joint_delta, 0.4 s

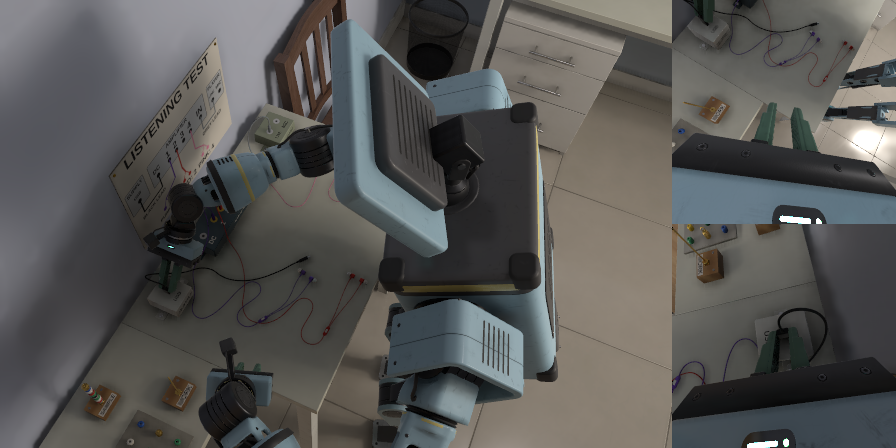R joints 83 3 -63 42 84 -56 -52, 648 43 57, 16 63 -76, 97 -26 0, 15. L joints 60 72 -38 122 104 -73 136, 396 255 203, 4 -58 -81, -100 -8 0, 22. Torso joints 451. Base. Camera 204 611 1400, 5 -51 -86, -99 -15 2

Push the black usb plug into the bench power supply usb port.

R500500500499500500500515 B500500500
